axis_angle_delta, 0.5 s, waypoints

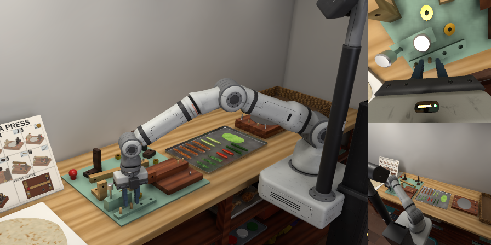R 389 626 51, 0 -1 -100, -31 -95 0, 30. Base. Camera -606 1355 890, 66 -64 -40, -69 -73 4

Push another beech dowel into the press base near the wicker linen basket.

position: 0.0 -0.1 -0.9; rotation: 0.75 0.38 -0.54 0.1; gripper: 0.0
base: 0.0 0.0 0.0
